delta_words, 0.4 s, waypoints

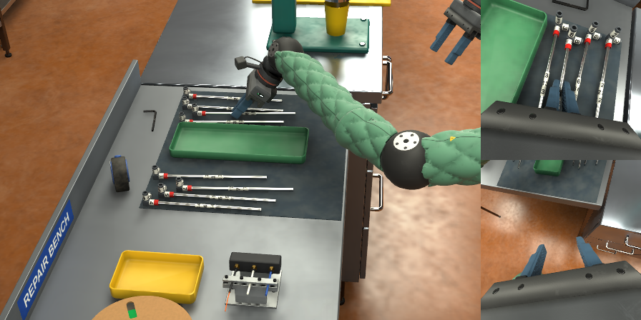R 449 930 1655, -54 82 -18, -32 0 95, 60. L -58 1090 1673, -61 79 3, 6 0 100, 7. Camera 1990, -3 60 80, 100 5 0

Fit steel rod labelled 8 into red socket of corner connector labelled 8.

R right 0 L right 1 down 1 away 1 tipaway 0 open 15
